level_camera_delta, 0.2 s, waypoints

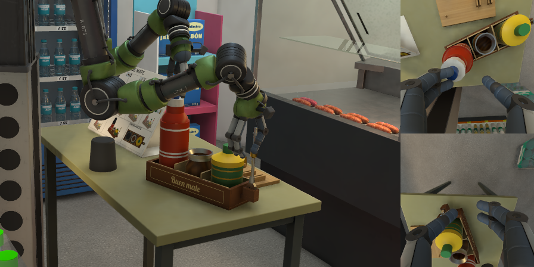R 139 459 1464, 0 100 0, -79 0 -62, 32, tips 0 -25 145, 12 24 146, -12 24 146. L -45 374 1742, 0 100 2, 34 2 -94, 47, tips 0 34 145, 12 -30 144, -12 -30 144. Base. Camera 666, 1 28 96, 100 -5 0

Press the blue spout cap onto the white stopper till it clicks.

R501500500500500500499t500500499i500499500m500500500 L499522501497500500506t500500500i500494505m500495504 B500500500
